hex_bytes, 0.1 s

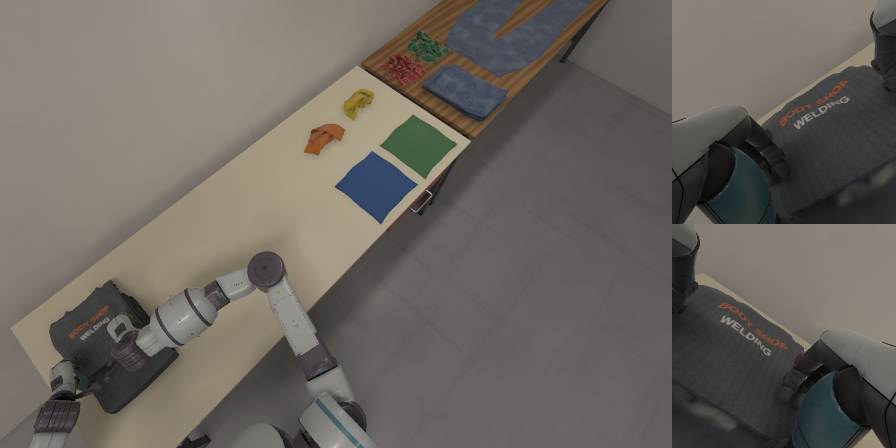R -688 1274 173, -10 99 10, -72 -14 67, 45, tips 21 25 153, 30 91 155, 6 91 155. L -816 1272 35, -10 99 9, 73 14 -67, 46, tips 21 -25 153, 30 -91 155, 6 -91 154. Base. Camera 2178, 2 90 43, 100 -2 0

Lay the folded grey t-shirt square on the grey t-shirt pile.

7FF7F785D8008008009D48008008008008008008008008007F980485780B7F88019BC800800800800800800800800800800800800
